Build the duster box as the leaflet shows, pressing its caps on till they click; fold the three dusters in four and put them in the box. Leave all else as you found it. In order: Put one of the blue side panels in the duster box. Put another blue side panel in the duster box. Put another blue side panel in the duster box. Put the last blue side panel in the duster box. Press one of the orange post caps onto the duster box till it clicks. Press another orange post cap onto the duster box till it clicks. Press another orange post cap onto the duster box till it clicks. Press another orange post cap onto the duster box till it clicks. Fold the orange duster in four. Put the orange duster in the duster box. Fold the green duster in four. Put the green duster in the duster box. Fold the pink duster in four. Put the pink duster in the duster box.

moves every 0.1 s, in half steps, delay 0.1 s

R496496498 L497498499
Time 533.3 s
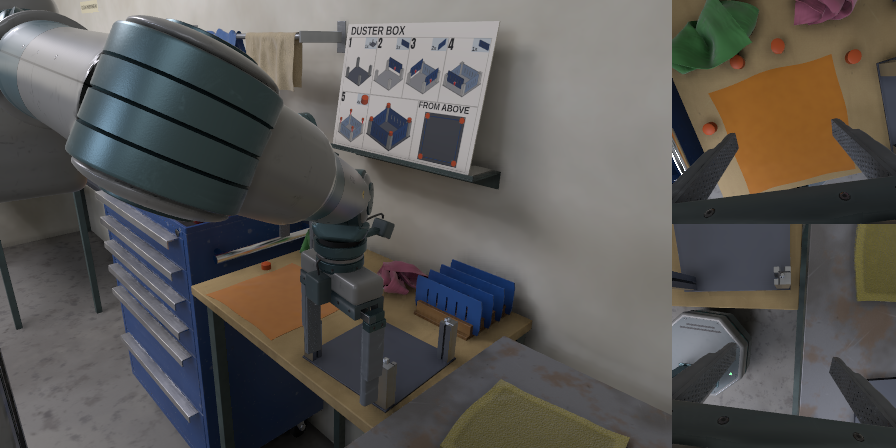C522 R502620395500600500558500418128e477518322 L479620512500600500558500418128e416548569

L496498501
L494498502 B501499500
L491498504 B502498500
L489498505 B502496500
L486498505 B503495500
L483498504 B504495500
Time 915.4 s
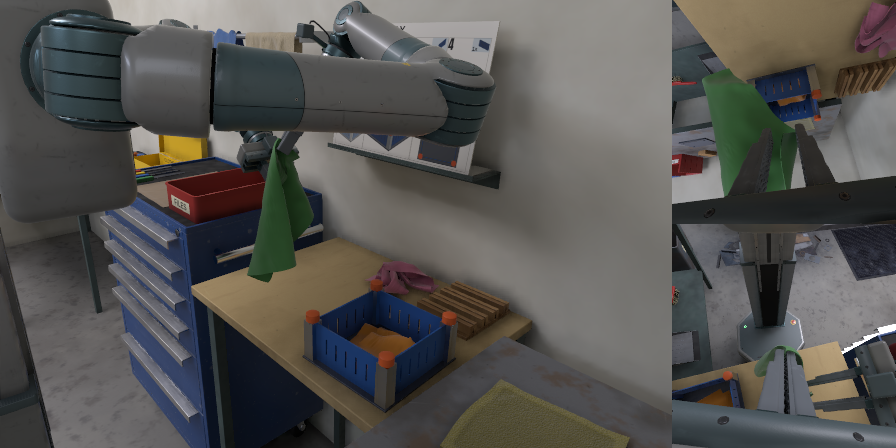C522 R474557480447583481466500594002e538526417 L480592497548561437580500560027e393509589

hold
hold
L497498495500500500491
hold
hold
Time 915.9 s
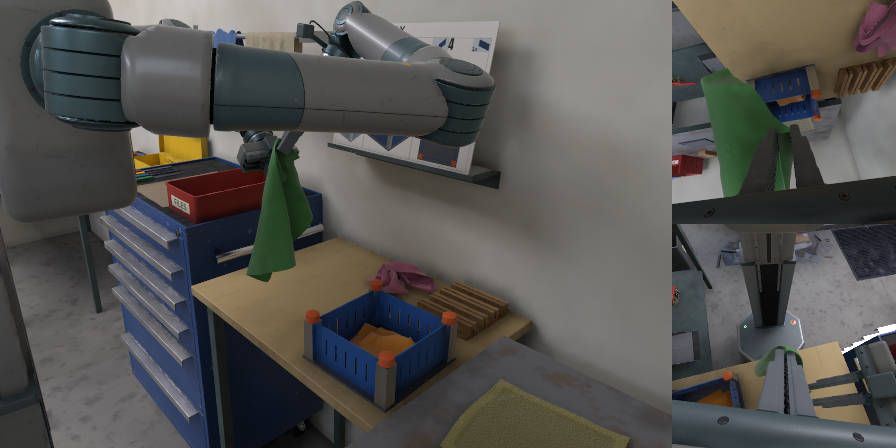C522 R474557480447583481466500594002e538526417 L480591497548561437580500560018e393509589

L498500494
hold
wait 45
L498498494500498500491
hold
hold
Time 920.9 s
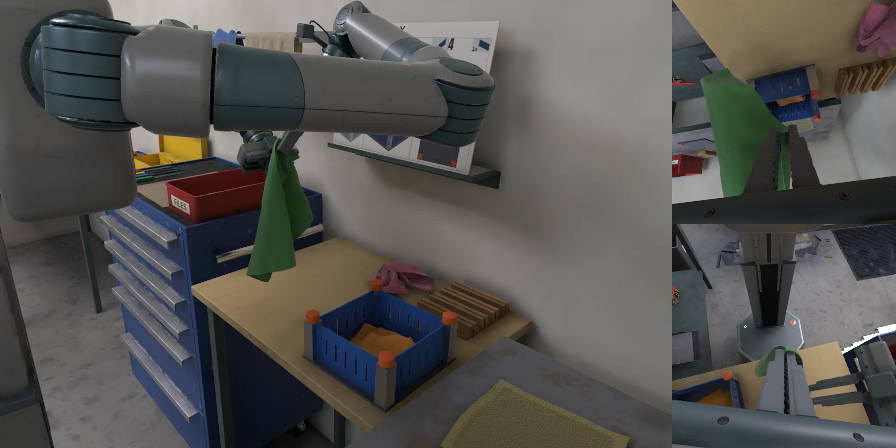C522 R474557480447583481466500594002e538526417 L480592496548561437579500561008e393509589

L497498495500500500500
hold
hold
hold
hold
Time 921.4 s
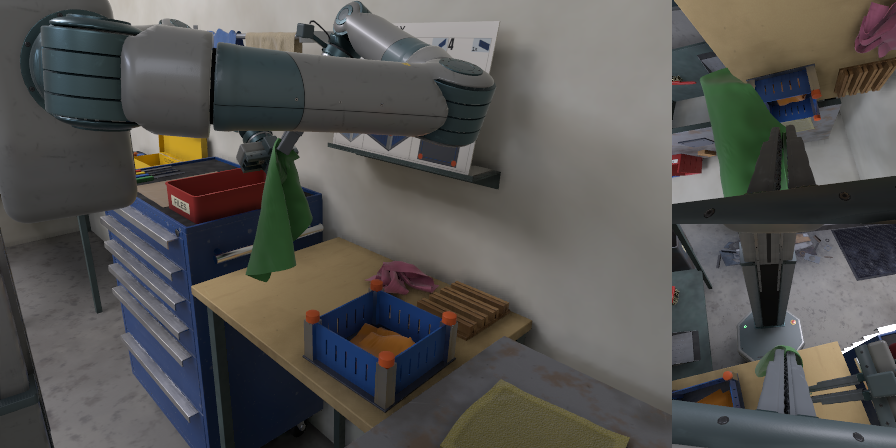C522 R474557480447583481466500594002e538526417 L480591497548561437579500561008e393509589

L499500496500500500495
hold
hold
hold
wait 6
R498500497501502497500 L493496497503500501500e497508499
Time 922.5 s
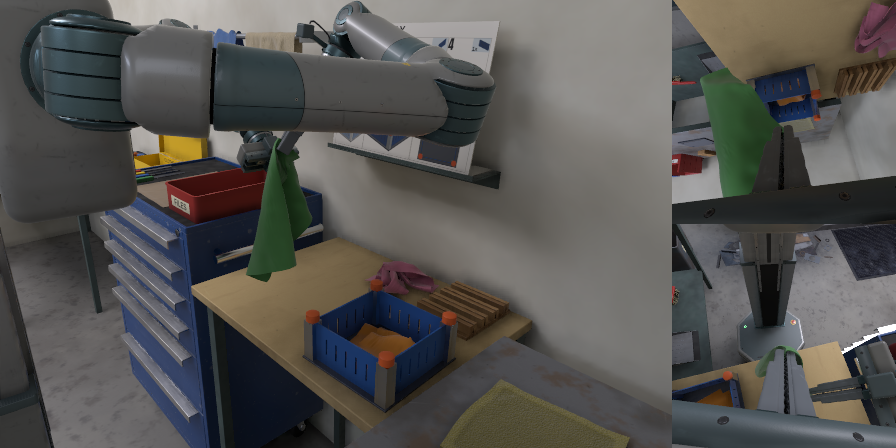C522 R474557480447583481466500594002e538526417 L480592497548561437579500561002e393509589

R499502498502506496500 L490494500504500502500e491508504
R499506498503514493500 L480492506508498504500e479510505
R499508498503522491500 L474490511510498508500e477496506
R501514497503528486500 L465488517514498510500
R502512499503532483500 L460482520516498513500
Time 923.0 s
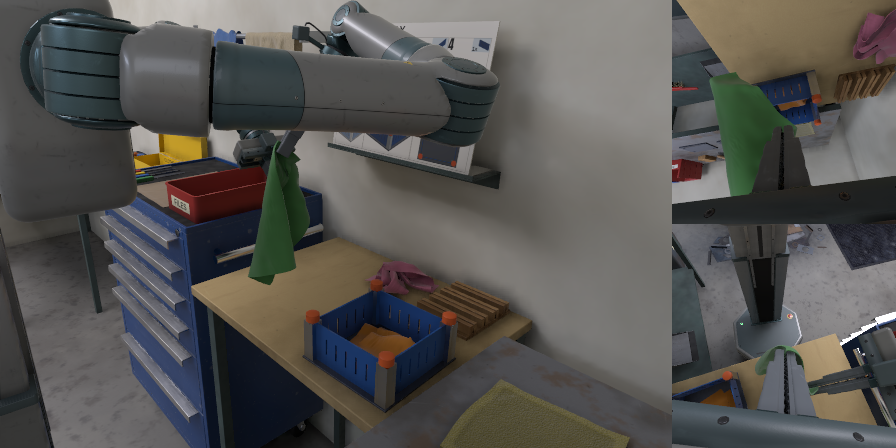C522 R474559480450585486474500597002e538525415 L477591498547565440579500561002e389510590

R502516499503536483500 L455482523520498515500
R503518501503538483500 L454482524521498517500
R503518501502538482500 L453480527521498517500
R503518501499536481500 L453480527522496519500e494444492
R503518501499536481500 L450480527524496520500e497438492
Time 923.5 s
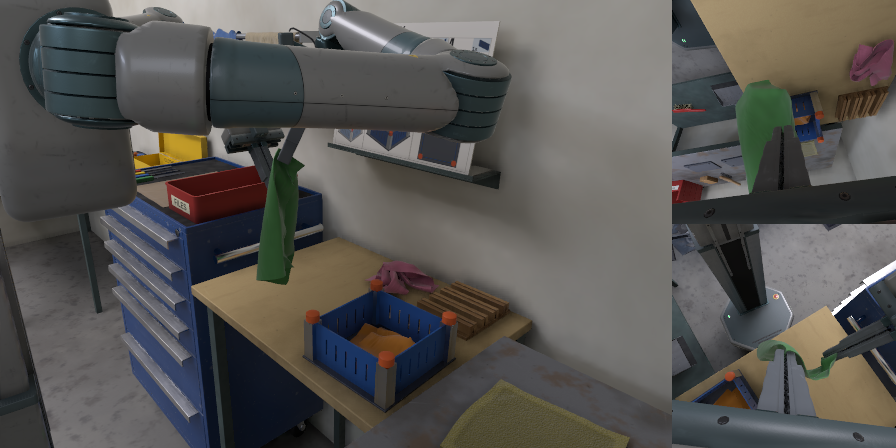C522 R475562481459591499500501600002e540523409 L468587504540577451578500563002e384502590

R502520499499536481500 L452478526525496522500
R502520499499536481500 L453478523525496522500
R502520499496536481500 L455480523526496521500
R501518502495536482500 L456480521526498521500
R501520502495536482500 L457482522526498521500
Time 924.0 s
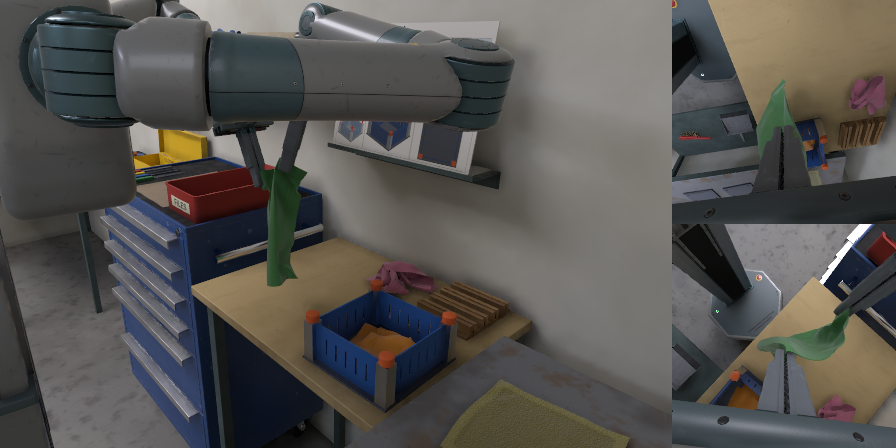C522 R476567481473596507526501597002e540519408 L458583510529590467576500565002e384490588

R501520502493536483500 L459482521525498522500
R501520502492536481500e493478529 L460482520525498522500e532442473
R501518502490536482500e492476534 L465484517524498520500e537444470
R501520502491536484500 L469484514524498520500
R501520502491538484500 L472486512521498520500
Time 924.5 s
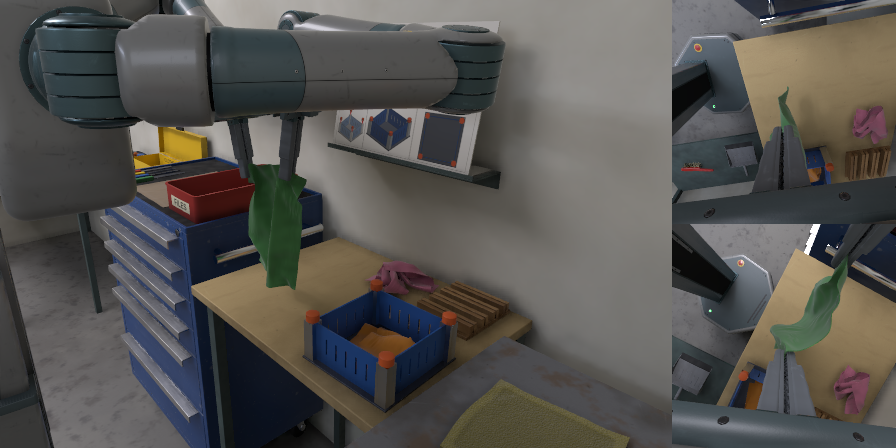C522 R476571482487599506550501586002e539515413 L450579515515598483575500566002e389478583

R501520502490538485500 L475486513521498520500
R502518499491534487500 L478488510519498516500
R500514500492530488500 L482488510516498513500
R500510500494522492500 L485492506512498511500
R499506498495516493500 L489494502510498508500
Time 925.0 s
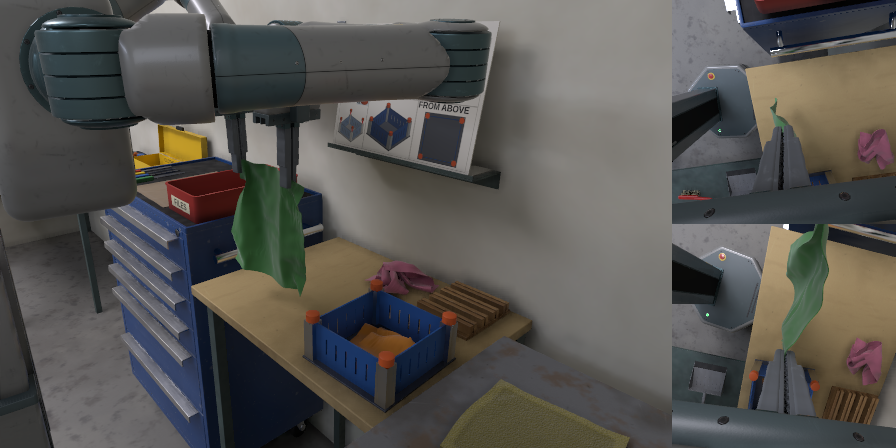C522 R477576483498600502570500571002e537512421 L446577517503600497574500567002e397470578

R499504498
hold
hold
hold
hold
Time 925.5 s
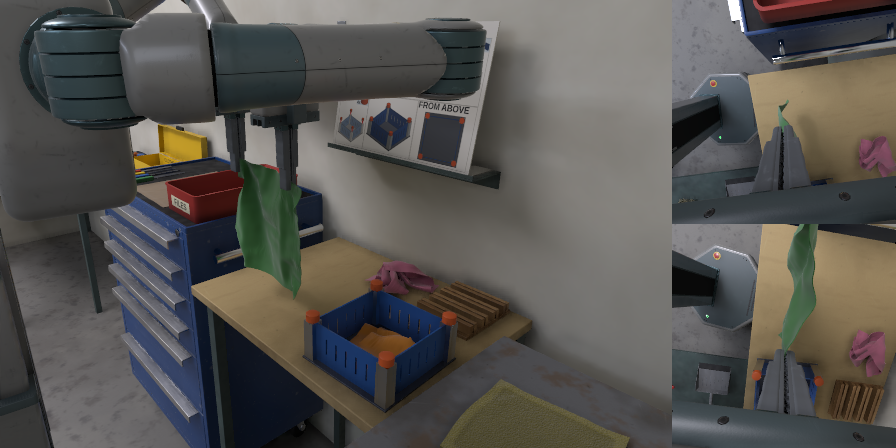C522 R477576483500600500574500567002e536512423 L445577518500600500574500567002e399468576

hold
L499498498
L498498501
hold
hold
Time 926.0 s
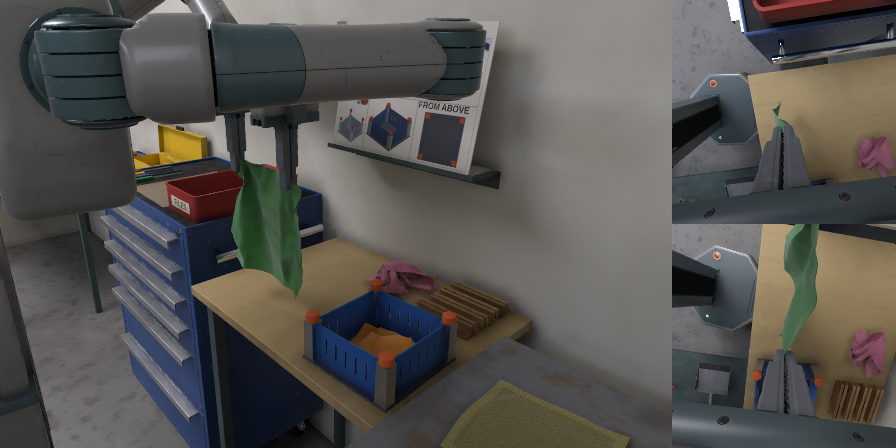C522 R477576483500600500574500567002e536512423 L445577518500600500574500567002e399468576

hold
hold
hold
hold
hold
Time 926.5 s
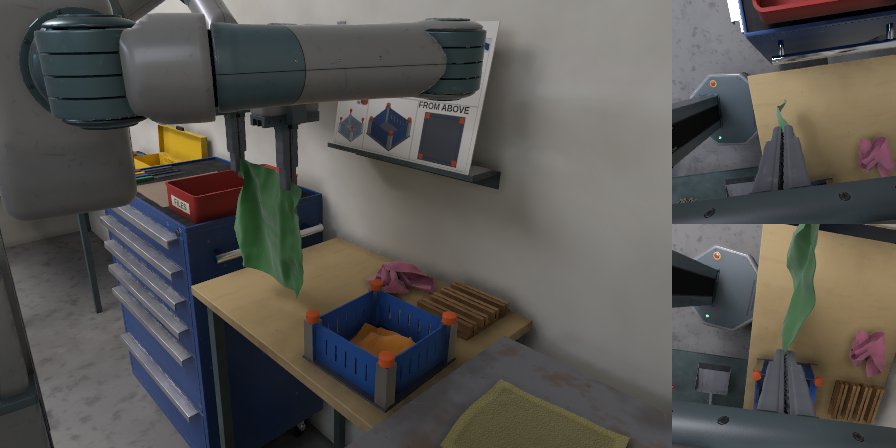C522 R477576483500600500574500567002e536512423 L445577518500600500574500567002e399468576

hold
hold
hold
hold
hold
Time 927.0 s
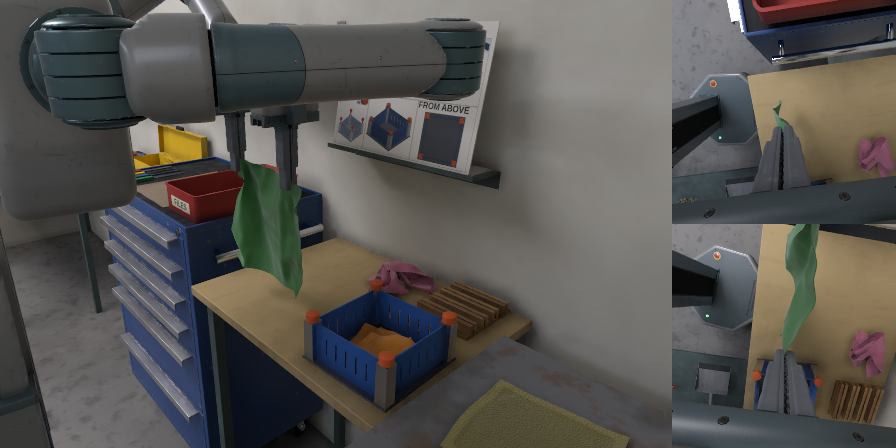C522 R477576483500600500574500567002e536512423 L445577518500600500574500567002e399468576

hold
hold
hold
hold
hold
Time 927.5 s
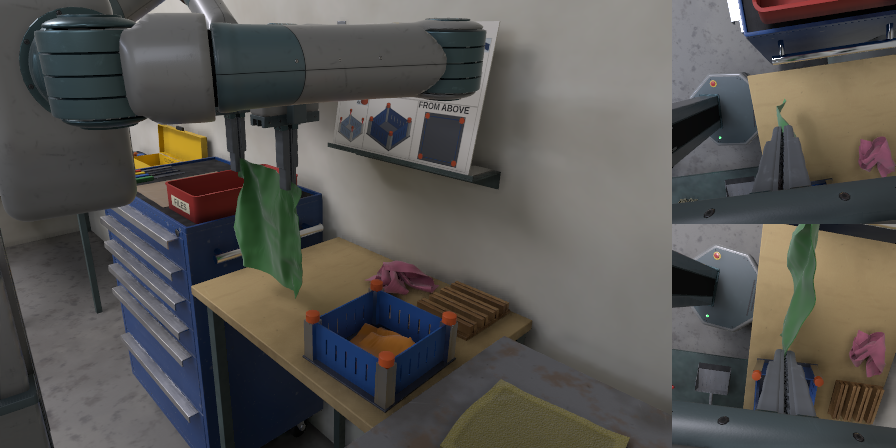C522 R477576483500600500574500567002e536512423 L445577518500600500574500567002e399468576

hold
hold
hold
hold
hold
R498502497 L498502497
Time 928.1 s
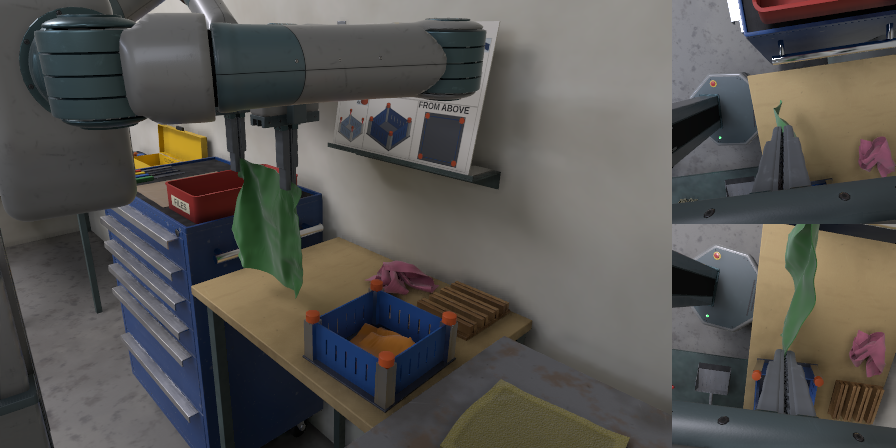C522 R477576483500600500574500567002e536512423 L445577518500600500574500567002e399468576

R498506497 L498506497
R498512497 L496512498
R497518495 L494520499
R495524493 L492526498e507534514
R495528493 L492532498e506550523
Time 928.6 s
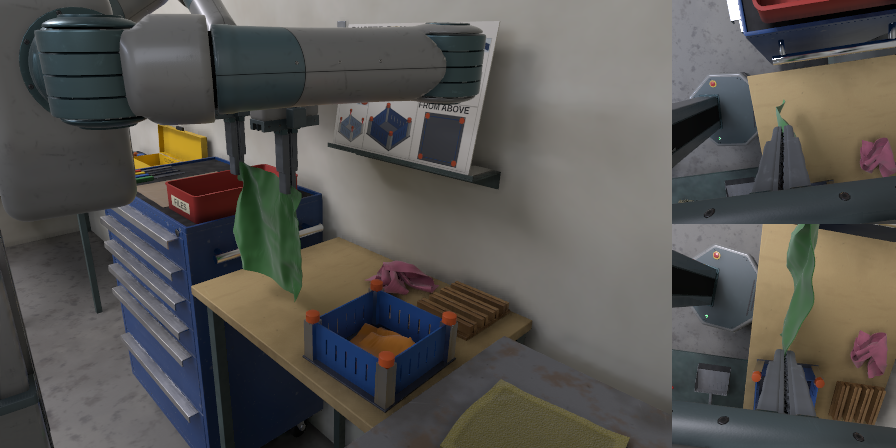C522 R476579483500600500574500567002e536513423 L444579518500600500574500567002e400469576

R497530492 L490534500
R497530492 L490534500
R497528492 L492532498
R497526492 L492528498
R498520494 L493520497
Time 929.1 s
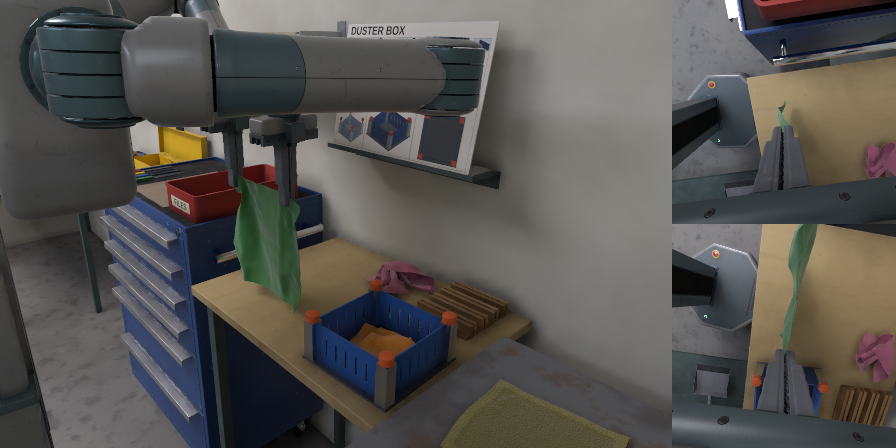C522 R476585482500600500574500567002e536518423 L443586519500600500574500567002e401477580

R497512495 L494514499
R498506497 L496506498
hold
hold
hold
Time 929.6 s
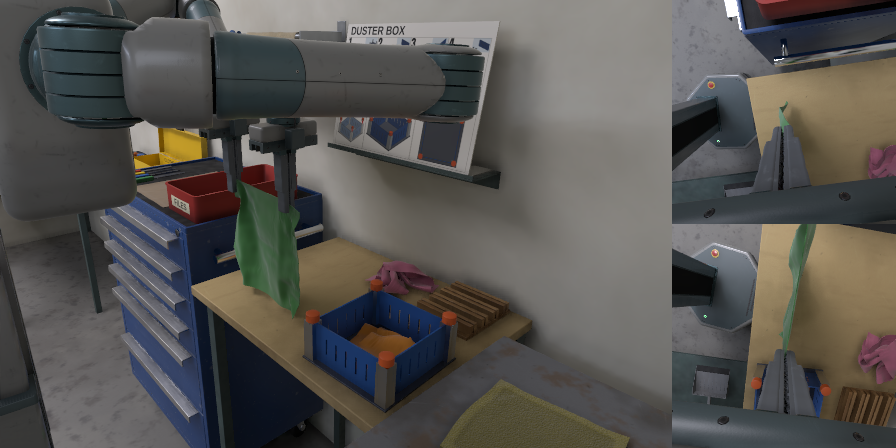C522 R476588481500600500574500567002e536520423 L442589519500600500574500567002e402480580

hold
hold
R503500501 L503500501
R505502504 L505504504
R511508509 L511508509
R517514515 L517514515e496530512
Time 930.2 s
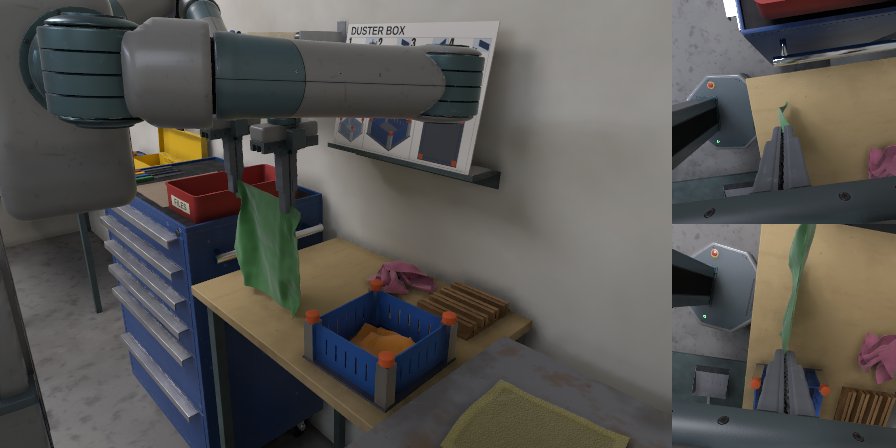C522 R476588482500600500574500567002e536520423 L443589519500600500574500567002e402480580

R524518520 L524518520e496542515
R527520522 L529520524e496542515
R530522526 L530522526
R531522527 L530522526
R531524527 L530524526
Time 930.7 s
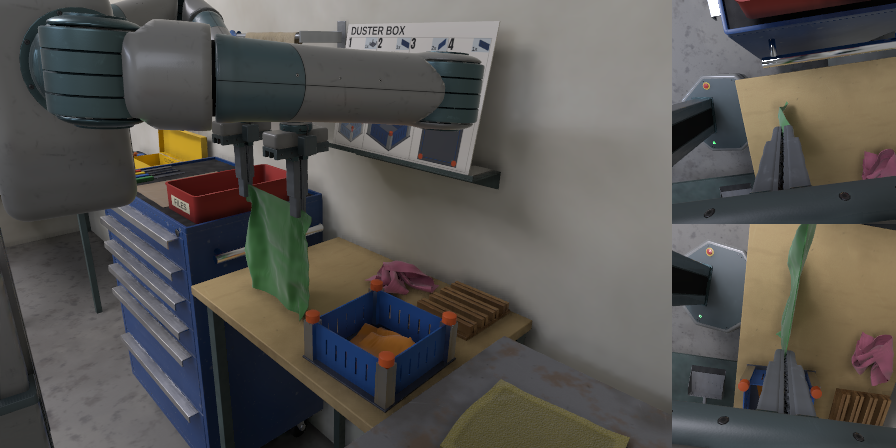C522 R482592487500600500574500567002e536523422 L448594524500600500574500567002e401487583

R531524525 L530524526
R531524525 L530524526
R530524526 L531524527
R530526526 L530524526
R530526526 L530526526
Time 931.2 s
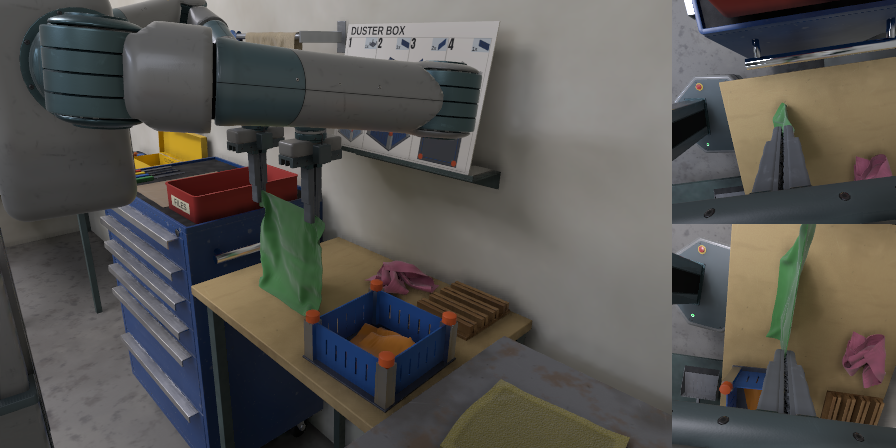C522 R488598493500600500574500567002e536526423 L455599530500600500574500567002e402491584

R529528524 L529528524
R526528524 L529528524e514518500
R525530522 L525530522e516520499
R525532522 L525532522e516522499
R526534521 L525534522e515522497
